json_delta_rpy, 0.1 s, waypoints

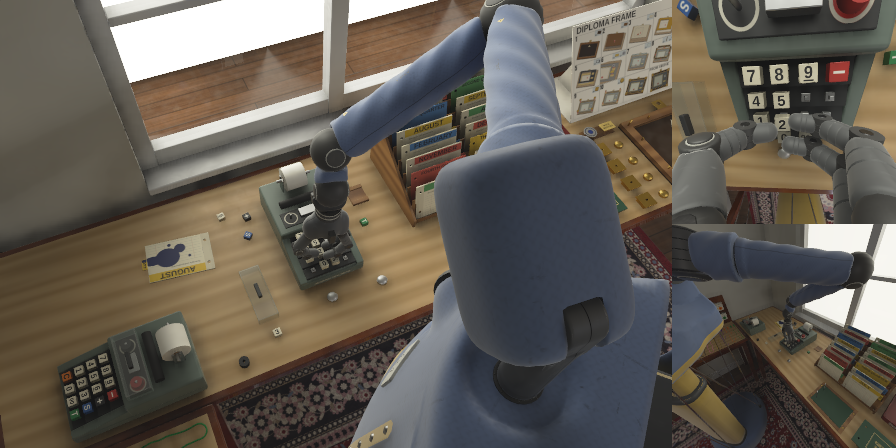R 457 -455 80, 5 5 -100, -71 -70 -7, 8, tips 0 -19 160, 15 14 160, -15 8 159. Base. Camera 140 209 1357, 21 -50 -84, -90 -44 3

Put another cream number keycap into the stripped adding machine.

{"arm": {"position": {"x": 0.2, "y": 0.0, "z": -5.9}, "rotation": {"roll": 0.0, "pitch": 0.1, "yaw": 0.2}, "grip": 0.00, "thumb": {"thumb_x": 0.0, "thumb_y": 4.1, "thumb_z": -2.5}, "index": {"index_x": 0.0, "index_y": -6.3, "index_z": -3.3}, "middle": {"middle_x": 0.0, "middle_y": -0.3, "middle_z": 0.0}}}
